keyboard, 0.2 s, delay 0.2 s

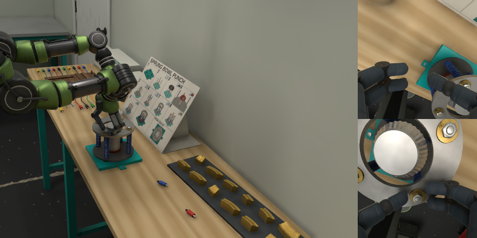R -202 651 1174, 0 100 0, 83 0 -56, 23, tips 0 -21 129, 12 19 130, -12 20 131. L -227 619 1377, 0 100 0, 80 0 -60, 24, tips 0 21 129, 12 -20 131, -12 -19 130. Base. Camera 783, 4 44 90, 100 -9 0

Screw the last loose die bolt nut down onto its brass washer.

R> q2
